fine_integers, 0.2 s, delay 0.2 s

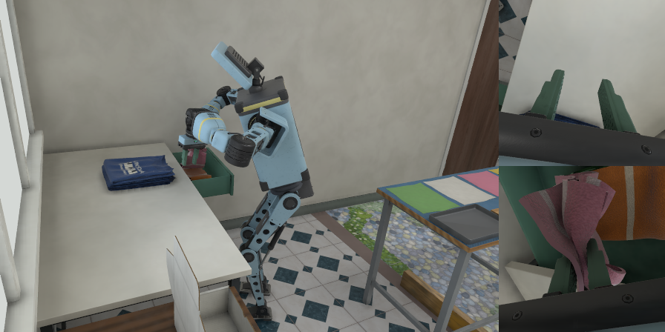R 421 -339 851, 21 -41 -89, -40 79 -47, 13. L 353 335 1069, 15 0 -99, 76 64 11, 41. Base. Camera 106 1923 1769, -1 -91 -40, -100 -2 6
42064,-33918,85063,-6874,28641,-7068,1262,35288,33481,106937,12689,27272,922,4114,0,0,0

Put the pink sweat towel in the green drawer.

41012,-31804,82942,-6479,28387,-7890,734,35281,33484,106940,12689,27269,919,4114,2,4,0
